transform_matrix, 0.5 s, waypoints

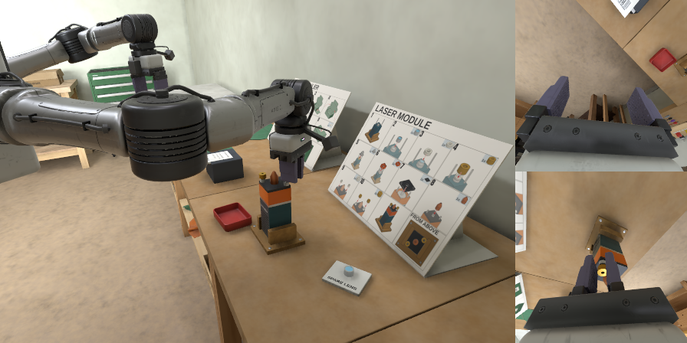R 441 -575 181, 0 0 -100, -100 -8 0, 17. L 441 -80 330, 0 0 -100, 0 -100 0, 94. Base. Camera -128 -963 495, 69 60 -40, 63 -77 -6
right matrix: 0.085 -0.996 -0.002 0.441 -0.996 -0.085 0.000 -0.575 0.000 0.002 -1.000 0.181; gripper: 0.017
left matrix: 1.000 0.000 0.000 0.441 0.000 -1.000 0.000 -0.080 0.000 0.000 -1.000 0.330; gripper: 0.094
base: 0.000 0.000 0.000

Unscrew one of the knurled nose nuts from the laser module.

right matrix: 0.925 -0.380 0.001 0.454 -0.380 -0.925 0.000 -0.566 0.001 -0.001 -1.000 0.181; gripper: 0.010
